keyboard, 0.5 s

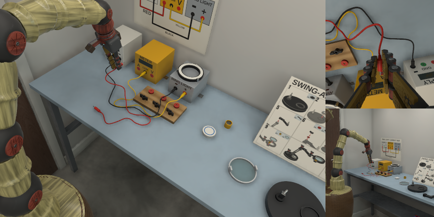R -136 700 873, 14 96 23, -71 -6 70, 10. Base. Camera 843, 7 74 67, 100 -9 0

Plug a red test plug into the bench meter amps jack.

> d44 f73 w50 k9 q8 j4 x10
